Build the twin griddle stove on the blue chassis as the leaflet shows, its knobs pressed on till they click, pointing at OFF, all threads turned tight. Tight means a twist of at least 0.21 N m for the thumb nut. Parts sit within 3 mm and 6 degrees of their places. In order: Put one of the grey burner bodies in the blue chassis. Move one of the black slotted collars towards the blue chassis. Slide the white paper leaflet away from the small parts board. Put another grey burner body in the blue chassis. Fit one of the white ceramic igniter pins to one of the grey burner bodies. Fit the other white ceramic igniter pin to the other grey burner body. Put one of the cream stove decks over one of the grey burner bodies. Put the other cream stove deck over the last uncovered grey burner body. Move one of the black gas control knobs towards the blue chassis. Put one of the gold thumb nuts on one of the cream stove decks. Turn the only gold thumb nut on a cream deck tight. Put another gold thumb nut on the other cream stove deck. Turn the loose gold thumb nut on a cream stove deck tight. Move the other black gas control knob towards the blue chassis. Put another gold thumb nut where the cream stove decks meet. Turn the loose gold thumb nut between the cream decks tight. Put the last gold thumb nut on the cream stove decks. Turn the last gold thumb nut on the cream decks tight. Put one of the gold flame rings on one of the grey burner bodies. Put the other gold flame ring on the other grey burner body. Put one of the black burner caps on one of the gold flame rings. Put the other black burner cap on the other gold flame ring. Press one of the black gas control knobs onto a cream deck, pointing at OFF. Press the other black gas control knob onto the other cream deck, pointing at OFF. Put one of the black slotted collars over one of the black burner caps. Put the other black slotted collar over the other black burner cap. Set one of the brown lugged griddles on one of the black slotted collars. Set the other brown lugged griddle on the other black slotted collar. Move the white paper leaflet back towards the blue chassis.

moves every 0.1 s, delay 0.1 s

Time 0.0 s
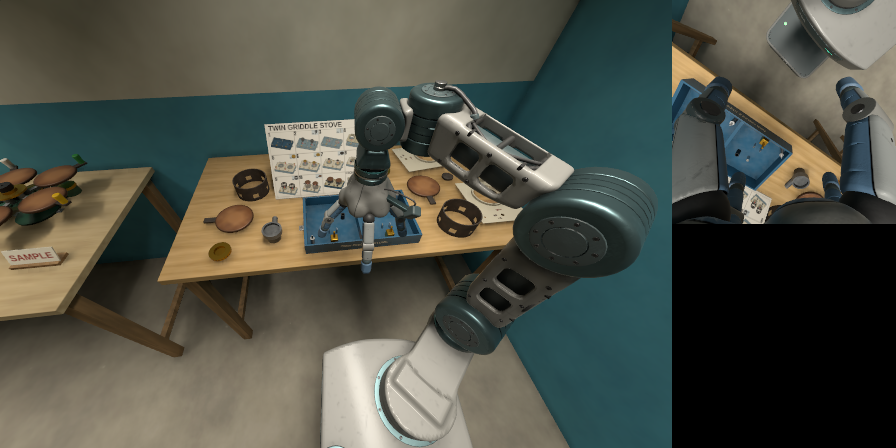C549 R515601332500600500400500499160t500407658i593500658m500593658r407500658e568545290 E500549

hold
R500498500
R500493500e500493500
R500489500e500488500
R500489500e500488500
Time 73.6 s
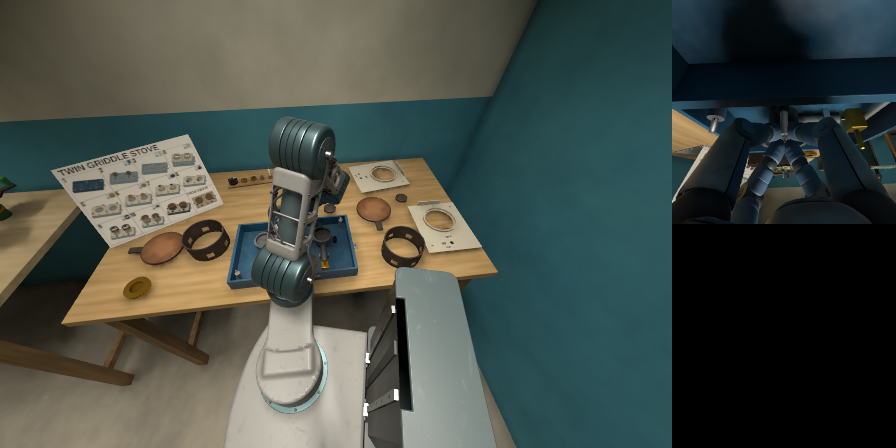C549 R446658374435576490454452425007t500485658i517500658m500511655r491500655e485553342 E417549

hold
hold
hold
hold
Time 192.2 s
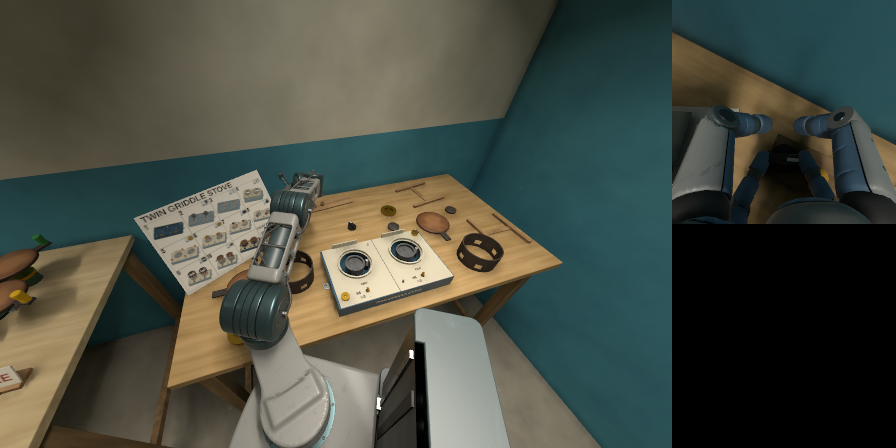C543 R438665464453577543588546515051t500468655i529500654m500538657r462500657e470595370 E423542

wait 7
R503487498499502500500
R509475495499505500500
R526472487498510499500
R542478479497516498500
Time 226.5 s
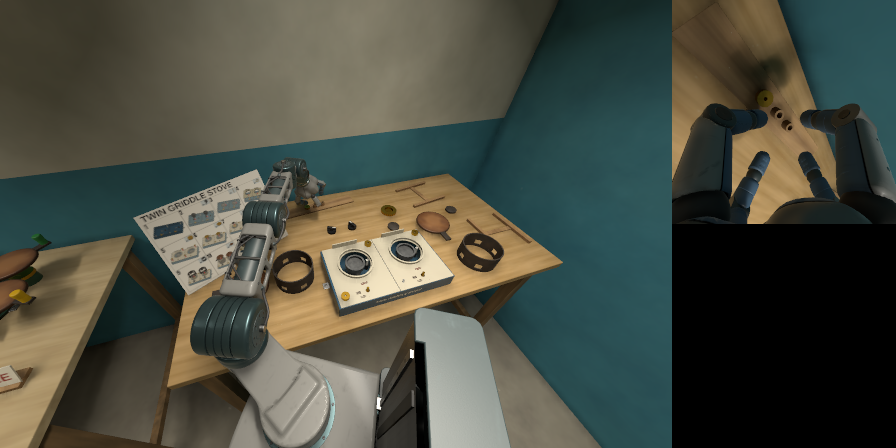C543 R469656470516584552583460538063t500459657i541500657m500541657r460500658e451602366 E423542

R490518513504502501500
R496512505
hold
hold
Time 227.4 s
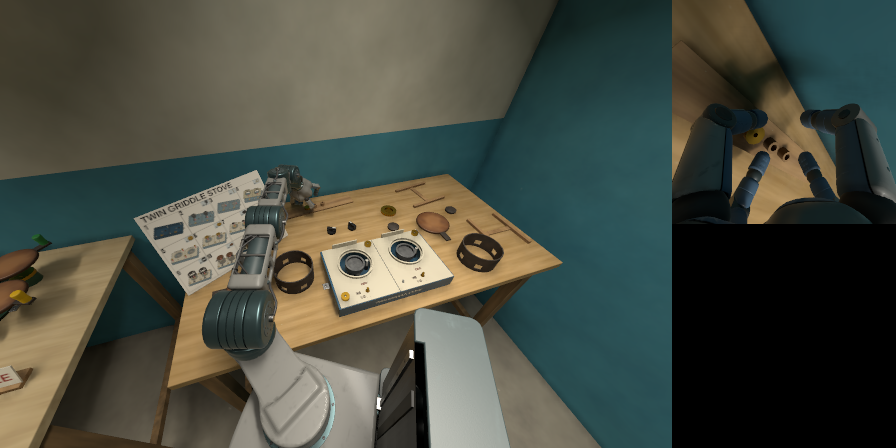C542 R465662476517582555585460534063t500459657i541500657m500541657r460500658e450606368 E423542

R500513499
R500509500
R500504500
hold
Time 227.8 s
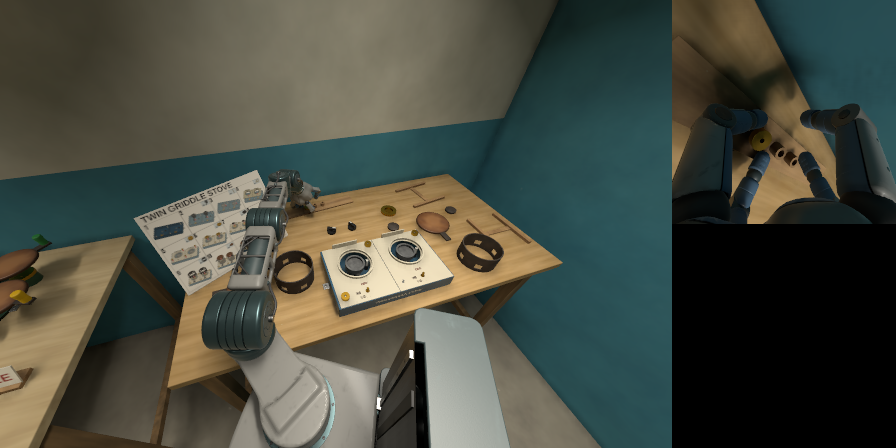C542 R465667475517582555585460533063t500459657i541500657m500541657r460500658e450608368 E423542

hold
R498502497t500506500i494500500m500495500r506500500
R498504495499499499500t500512500i488500500m500489500r512500500
R498503495t500512500i488500500m500489500r512500500
Rt500511500i488500500m500489500r511500500
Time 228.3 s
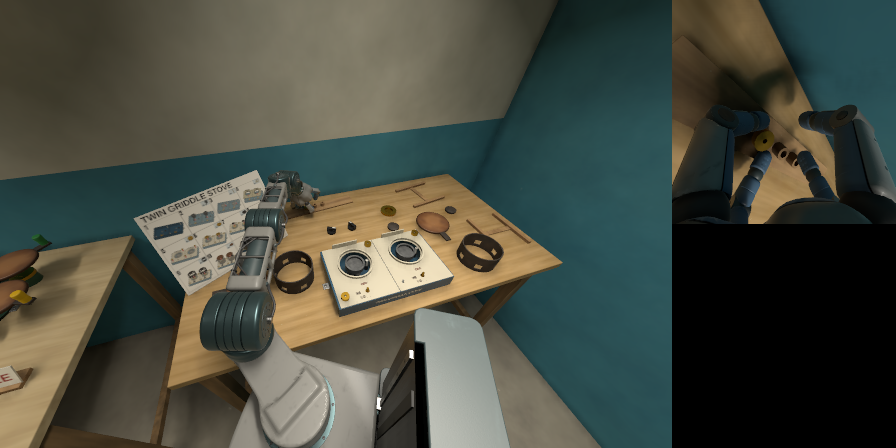C542 R465668474517582555585459534052t500465657i536500658m500537657r465500657e450608368 E423542

Rt500499500i495500500m500496500r499500500
R500500500i496500500m500496500r499500499
Rt500504498i498500499m500499499r505500498
Rt500509498i494500497m500494498r511500497
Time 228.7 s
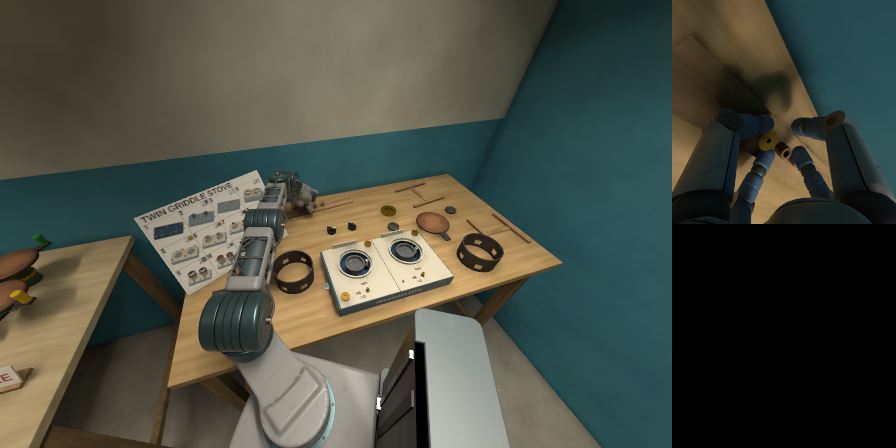C542 R465668474517582554585459534040t500469658i526500658m500528657r469500658e449608367 E423542

Rt500511497i490500495m500490496r515500495
R500493499t500510497i490500496m500490496r516500495
R502481497500499500500
R508470489499498500500
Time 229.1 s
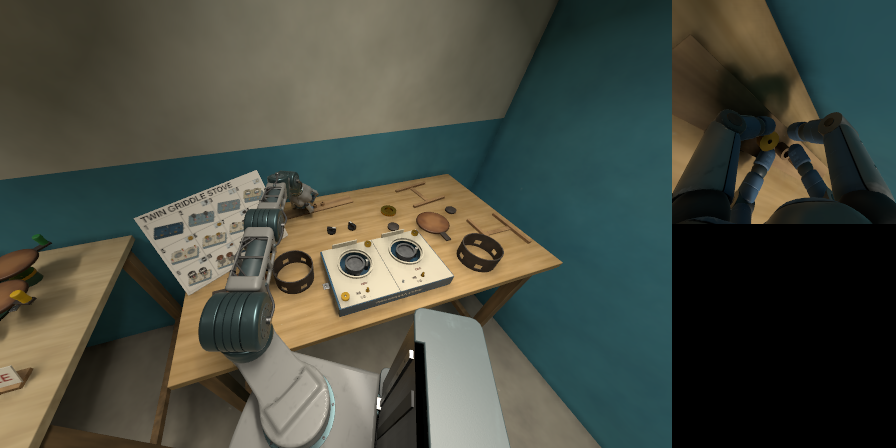C543 R465667473517582554585459535027t500472657i516500653m500518653r471500658e449606366 E423542

R518465477499496500500m500499500r515500494e506479479
R528468466499495500500
R535476456498494500500
R540484451498493500500
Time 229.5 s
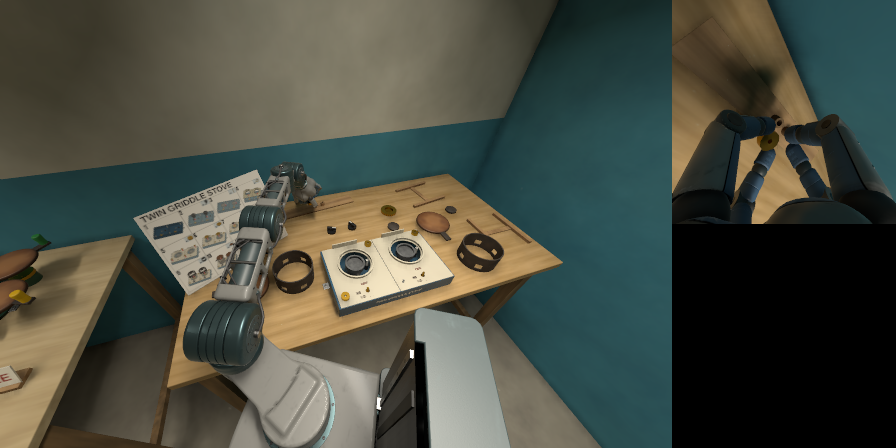C543 R471654465515583554583459539025t500472657i514500653m500516653r471500658e452599359 E423542

R542491449498492500500
R542494448498490501500
R542496449498489501500e529486462
R542496449498488501500e530489464
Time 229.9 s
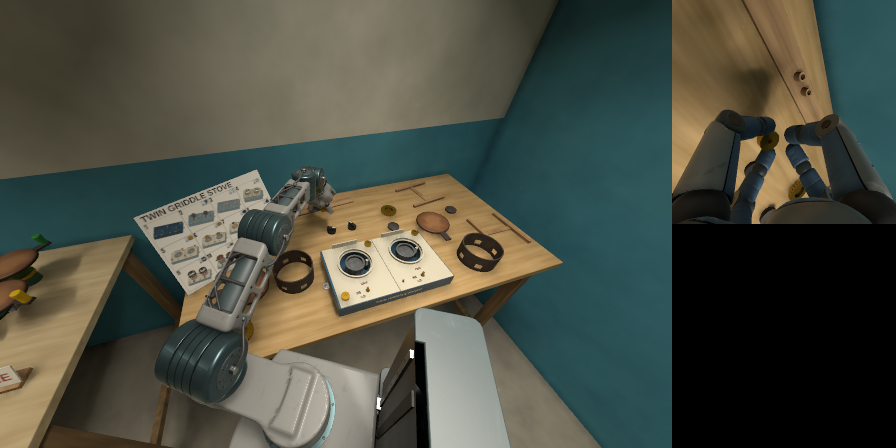C542 R490649442507584554577461551025t500472658i514500653m500516653r471500658e464589337 E423542

R541496449498487500500
R542496449499486500500
R542496449499485501500
R543496448499485501500
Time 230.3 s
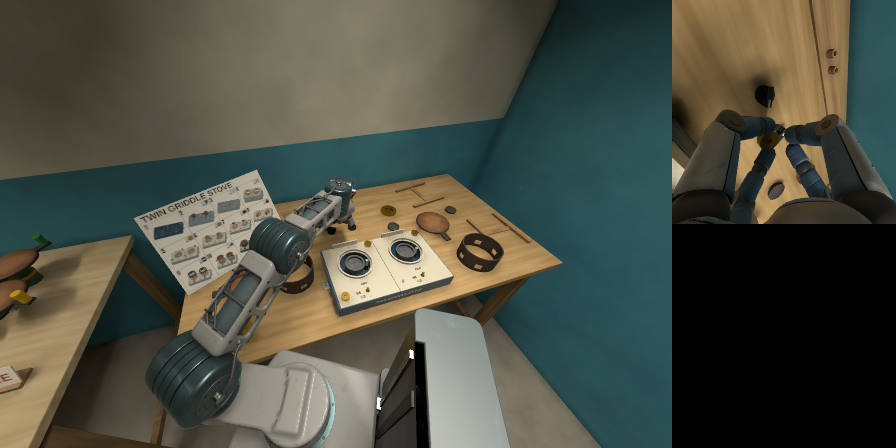C542 R507648421498584554566461565025t500472658i514500653m500516653r471500658e476584324 E423542

R543497448500485501500
R542497449500486501500e534489487
R542496449500487502500e533481492
R542496449501489502500e535481494
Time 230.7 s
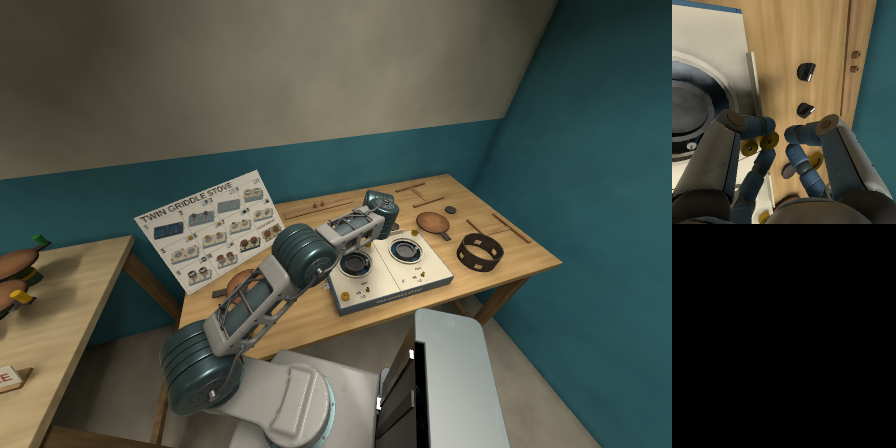C542 R525646400487584552551461576025t500472658i514500653m500516653r471500658e489579317 E423542

R542496449501490501500e536491492
R541498449501491501500e538500491
R541500449501492501500e540497492
R539506453501493501500e538494493
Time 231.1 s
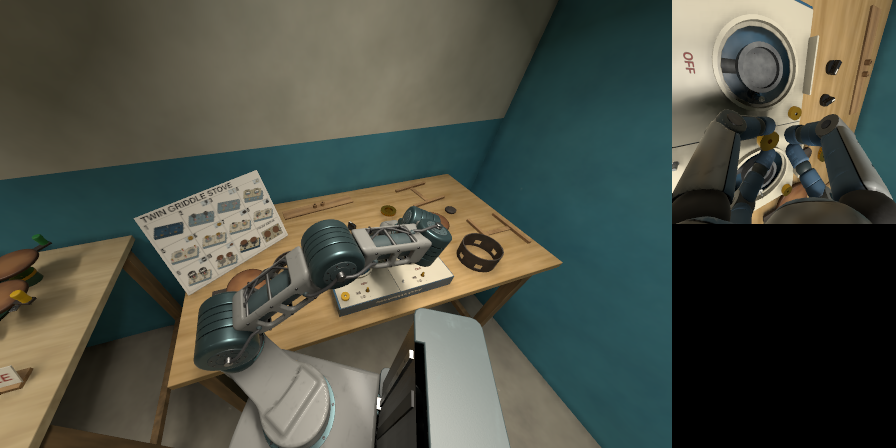C542 R542644378479583551541460582025t500472658i514500653m500516653r471500658e504576313 E423542

R535511459501495501500e535492494
R525516469501496501500e528499494
R514520482
R505518493
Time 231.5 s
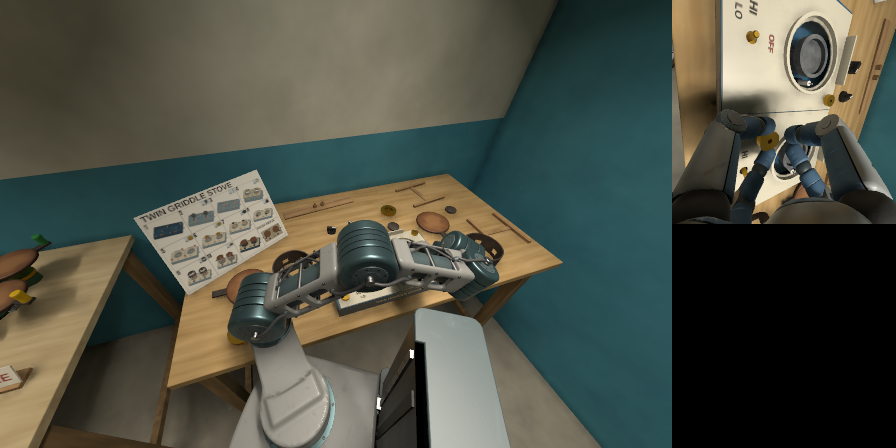C542 R554649363474582551536459584025t500472658i514500653m500516653r471500658e515575310 E423542

R501509498
hold
hold
hold
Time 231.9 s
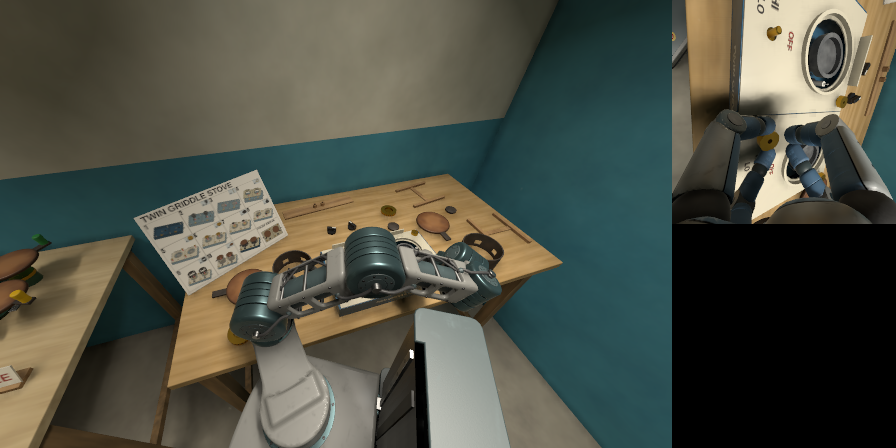C542 R555653362474582551536459584025t500472658i514500653m500516653r471500658e516577310 E423542

hold
R501500499500500499500
R501501499501500498500
R500503499
R499505500
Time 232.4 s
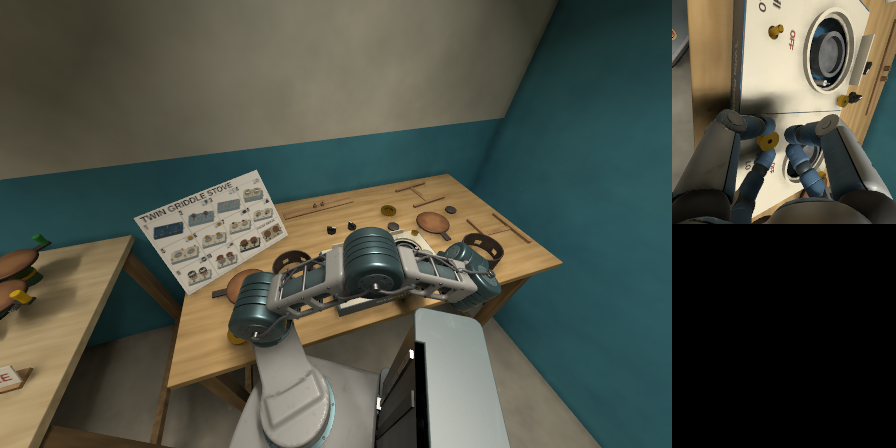C542 R555653362476582552535458584025t500472658i514500653m500516653r471500658e515577310 E423542

R500505500r516501494
R500505500
R500505500
R500505500
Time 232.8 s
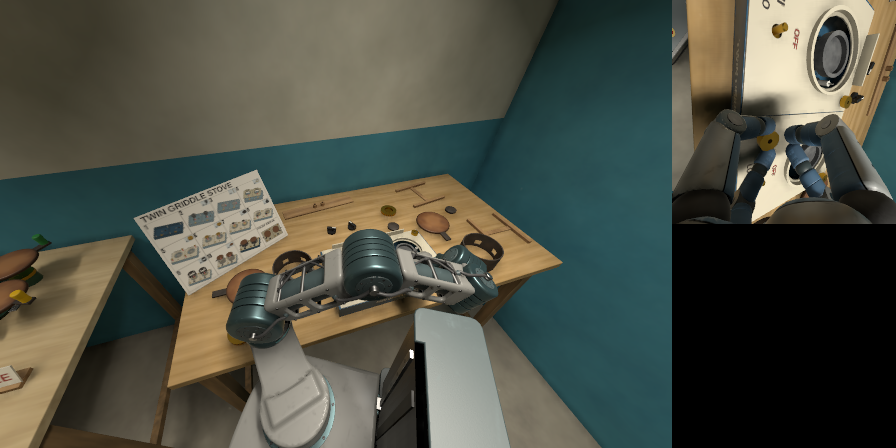C542 R555655361476582552535458584025t500472658i514500653m500516653r471500658e515578310 E423542

R500503500
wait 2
Rt500505499r508501497
Rt500501500r499500500
Rt500498500i502500500m500502500r498500500
Rt500496500i505500501m500505501r496500500
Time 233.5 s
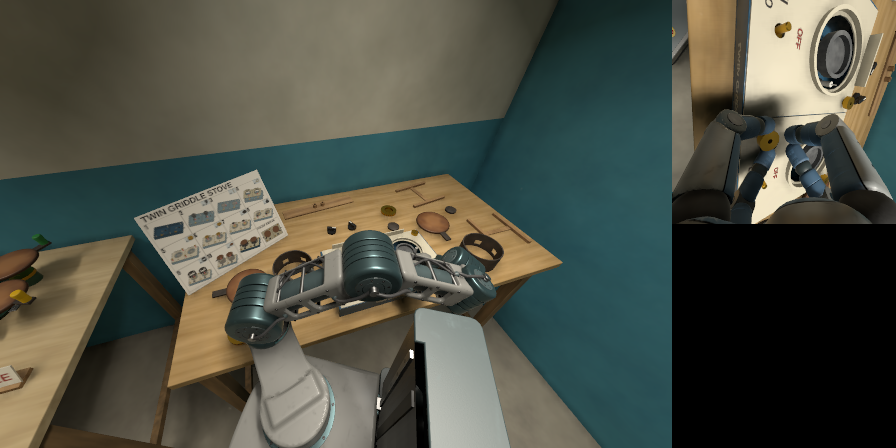C542 R555656362476582552535458584027t500471658i514500653m500517653r469500658e515578310 E423542

Rt500490499i516500502m500514502r491500499
R500500500t500488499i519500503m500516503r490500499
Ri517500503m500515503r494500499
Rt500493500m500510502r498500500
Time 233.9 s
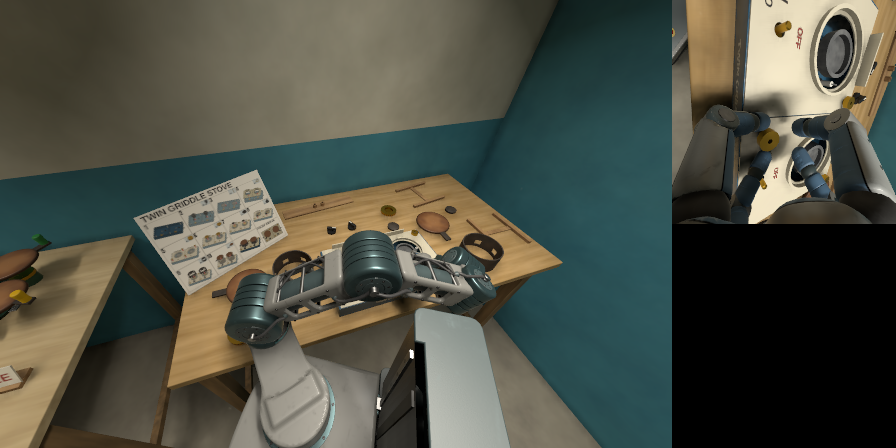C542 R555656362476582552535458584049t500462657i529500655m500530655r461500658e515578310 E423542

Rt500495501i506500502r501500500
Rm500503501
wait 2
Rt500486501i510500500m500510500r491500500
R500500500t500471500i522500500m500521500r480500500
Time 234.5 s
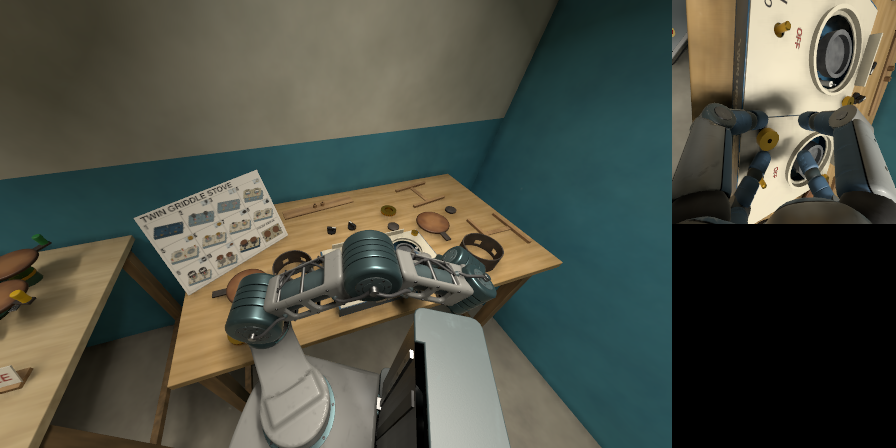C542 R555656362476582552535458584062t500459657i539500657m500539658r460500657e515578310 E423542

Rt500465499i525500500m500525500r476500500
R499499499t500464499r478500500
R499493497499501501500t500467498r482500499
R500487495497504501500t500471497i504500500r490500499
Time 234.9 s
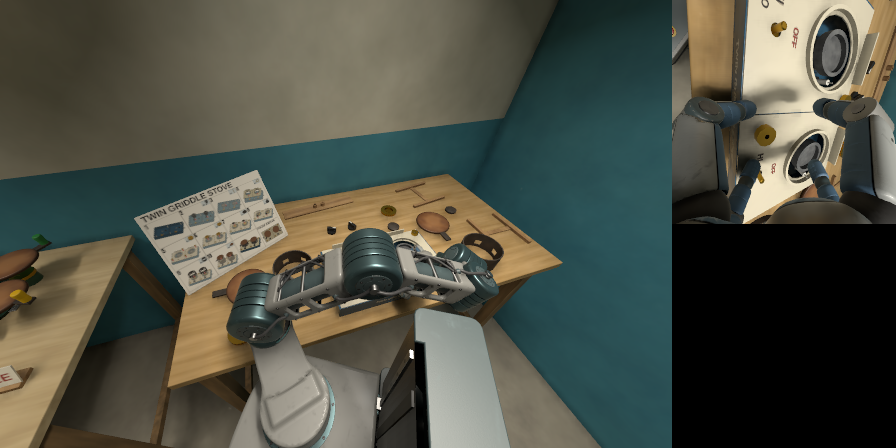C542 R555654362476583551535458584105t500438657i562500658m500562658r437500658e515577310 E423542

R502489492491512502500t500496500r499500500
R503498490483520504500t500514502r504500500
R503504491479525504500t500518503
R502505493479526503500
